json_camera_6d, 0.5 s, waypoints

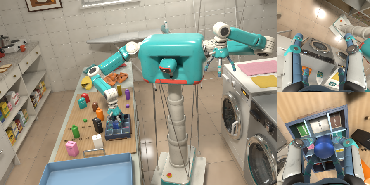R -145 197 1607, 12 87 49, -54 -35 76, 61, tips 0 -37 124, 37 0 123, 0 37 124, -37 0 123. L 436 -125 1329, 12 87 48, -94 -5 33, 126, tips 0 73 123, 73 0 123, 0 -73 123, -73 0 123. Base. Camera 996, -12 -87 -47
{"right": {"position": [-0.145, 0.197, 1.607], "rotation": [-0.831, 0.356, -0.427, -0.542, -0.353, 0.762], "gripper": 0.061, "thumb": [0.000, -0.037, 0.124], "index": [0.037, 0.000, 0.123], "middle": [0.000, 0.037, 0.124], "ring": [-0.037, 0.000, 0.123]}, "left": {"position": [0.436, -0.125, 1.329], "rotation": [-0.309, 0.488, -0.817, -0.944, -0.048, 0.328], "gripper": 0.126, "thumb": [0.000, 0.073, 0.123], "index": [0.073, 0.000, 0.123], "middle": [0.000, -0.073, 0.123], "ring": [-0.073, 0.000, 0.123]}, "base": [0.000, 0.000, 0.000]}

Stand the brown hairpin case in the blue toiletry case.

{"right": {"position": [-0.153, 0.141, 1.579], "rotation": [-0.831, 0.356, -0.427, -0.542, -0.353, 0.762], "gripper": 0.062, "thumb": [0.000, -0.037, 0.124], "index": [0.037, 0.000, 0.123], "middle": [0.000, 0.037, 0.124], "ring": [-0.037, 0.000, 0.123]}, "left": {"position": [0.436, -0.125, 1.329], "rotation": [-0.309, 0.487, -0.817, -0.944, -0.048, 0.328], "gripper": 0.126, "thumb": [0.000, 0.073, 0.123], "index": [0.073, 0.000, 0.123], "middle": [0.000, -0.073, 0.123], "ring": [-0.073, 0.000, 0.123]}, "base": [0.000, 0.000, 0.000]}
